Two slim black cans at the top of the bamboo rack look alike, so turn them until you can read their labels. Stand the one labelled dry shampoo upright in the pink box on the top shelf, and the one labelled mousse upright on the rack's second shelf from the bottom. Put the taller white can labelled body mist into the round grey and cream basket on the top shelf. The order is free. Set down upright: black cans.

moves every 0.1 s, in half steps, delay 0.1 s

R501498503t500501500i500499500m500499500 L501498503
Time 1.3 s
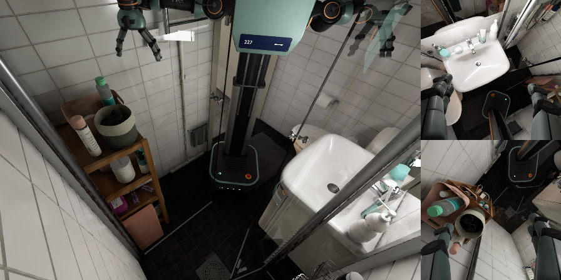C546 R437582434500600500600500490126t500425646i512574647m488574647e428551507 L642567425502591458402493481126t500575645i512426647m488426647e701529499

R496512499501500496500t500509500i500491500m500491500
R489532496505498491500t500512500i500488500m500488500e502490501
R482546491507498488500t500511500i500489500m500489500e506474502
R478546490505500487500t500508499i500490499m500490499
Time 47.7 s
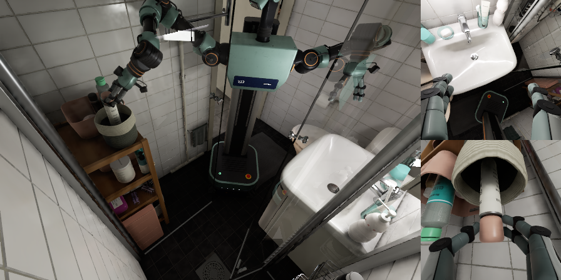C546 R408617409427566480527500404034t500474645i512526646m488525646e446557499 L644612423497592460404486475126t500575645i512426647m488426647e701580499

R503538503
R503516503
hold
hold
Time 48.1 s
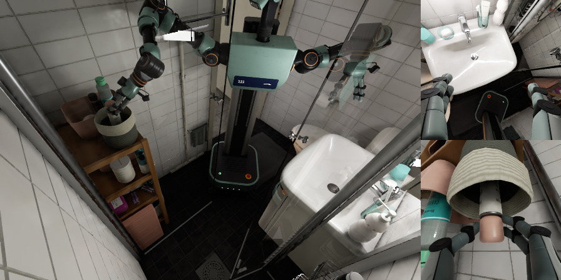C546 R408624410427565479527499404034t500474645i512526646m488525646e442563498 L645612423497592460404486475126t500575645i512426647m488426647e701580499

R499500502
Rt500521493i500482495m500485496
Rt500507498i500494499m500495499
Rt500499500i500501500m500501500
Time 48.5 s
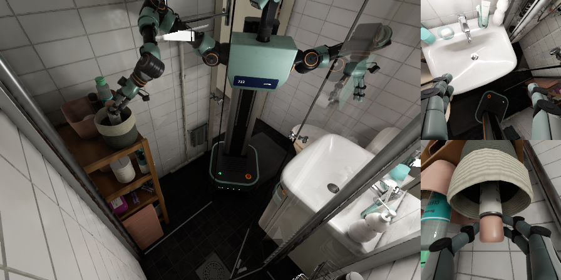C546 R408625410427566479527499404034t500474645i512526646m488525646e442563497 L645612423497592460404486475126t500575645i512426647m488426647e701580499

Rt500498500i500502500m500502500
Rt500497500i500503500m500503500
Rt500496500i500504500m500504500
Rt500489500i500510500m500511500
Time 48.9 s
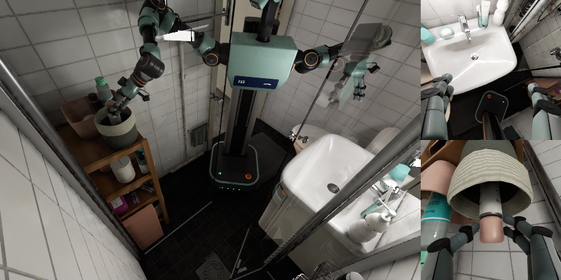C546 R408625410428566479527499404040t500471645i512529647m488528647e441563497 L645612423497592460404486475126t500575645i512426647m488426647e701580499

hold
Rt500493500i500506500m500507500
hold
R503496503
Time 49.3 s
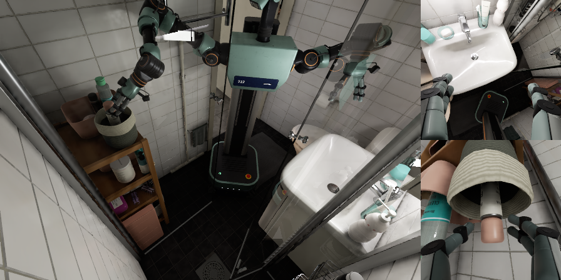C546 R408625410428566479527499404059t500461645i512537647m488537647e441563497 L645612423497592460404486475126t500575645i512426647m488426647e701580499

R522482510
R542466518
R550450525
R550440532
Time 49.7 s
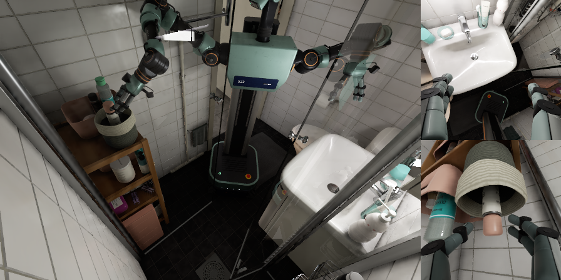C546 R414620412428566479527499404060t500461645i512538647m488538647e443560499 L644612423497592460404486475126t500575645i512426647m488426647e701580499

R548434537
R542438537
R523462524
R507486509
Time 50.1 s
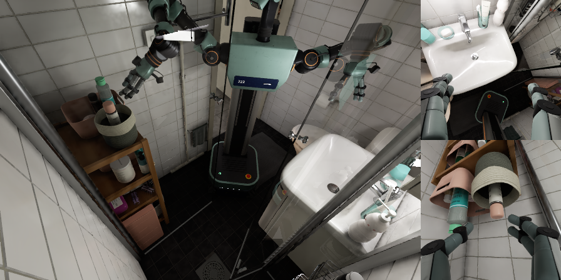C546 R423607419427565479527499404060t500461645i512538647m488538647e450552506 L645612423497592460404486475126t500575645i512426647m488426647e701580499

hold
hold
hold
hold
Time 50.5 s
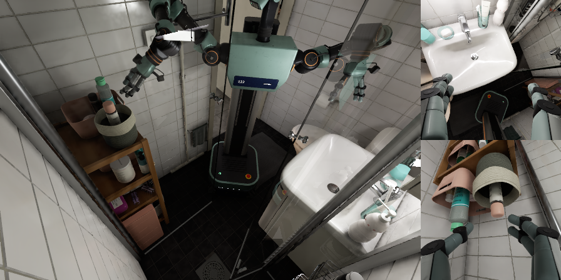C546 R424607419428566479527499404060t500461645i512538647m488538647e451551507 L645612422497592460404486475126t500575645i512426647m488426647e701580499

hold
hold
hold
hold
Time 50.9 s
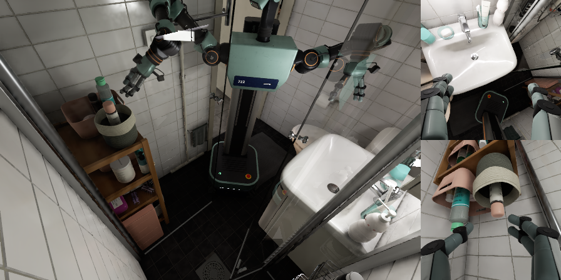C546 R424607419428566479527499404060t500461645i512538647m488538647e451551507 L645612423497592460404486475126t500575645i512426647m488426647e701580499

hold
hold
hold
hold
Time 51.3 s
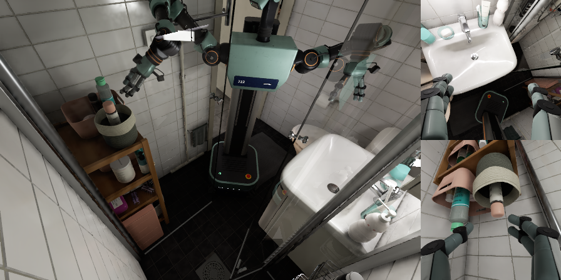C546 R424607419428566479527499404060t500461645i512538647m488538647e451551507 L645612423497592460404486475126t500575645i512426647m488426647e701580499

hold
hold
hold
hold
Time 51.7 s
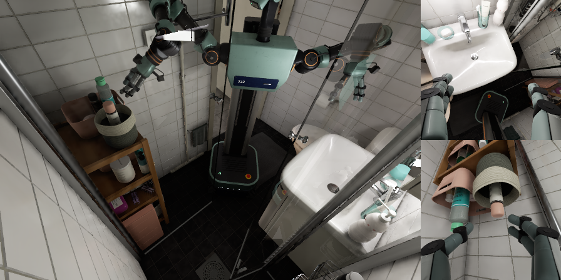C546 R424607419428566479527499404060t500461645i512538647m488538647e451551507 L645612423497592460404486475126t500575645i512426647m488426647e701580499

done
